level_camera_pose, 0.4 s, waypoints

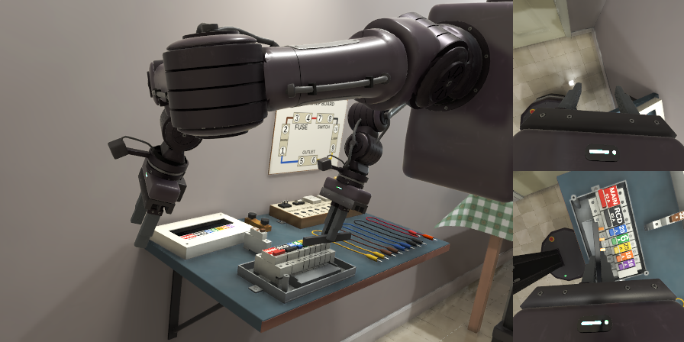R 207 344 959, -25 96 -15, -51 0 86, 9. L -176 301 757, -31 94 12, -35 -23 91, 63. Base. Camera 458, 3 22 97, 99 -12 0
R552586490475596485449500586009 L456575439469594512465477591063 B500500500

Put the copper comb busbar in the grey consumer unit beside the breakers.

R549589484478596480433500574000 L456575439469594512465476591063 B499500500
